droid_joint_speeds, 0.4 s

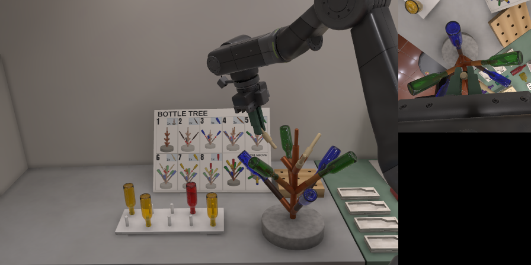R joints 6 37 69 -10 84 -8, 565 -156 310, -19 -16 -97, 9 -99 14, 9. Torso joints 491. Base. Camera -10 685 712, 64 -67 -37, -73 -68 -5

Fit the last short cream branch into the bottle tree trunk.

[0.01, -0.01, 0.10, 0.00, -0.09, 0.03, 0.94, 0.000, 0.000, 0.000, 0.000]
